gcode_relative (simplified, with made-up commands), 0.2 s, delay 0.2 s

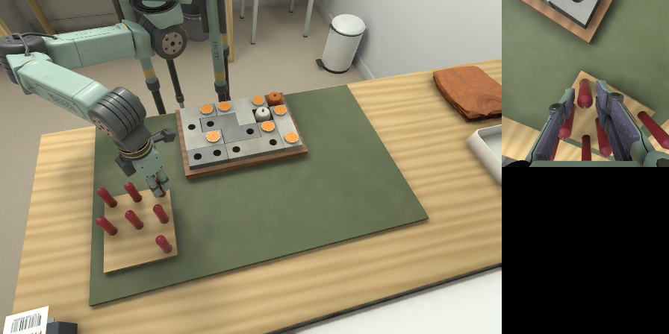R 688 53 87, 0 0 -100, 69 72 0, 33. Base. Camera 1011 282 701, -53 0 -85, -4 100 3

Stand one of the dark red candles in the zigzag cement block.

G91 G1 X0.1 Y-0.1 Z-0.6 A0.0 B0.0 C0.0 S16.5
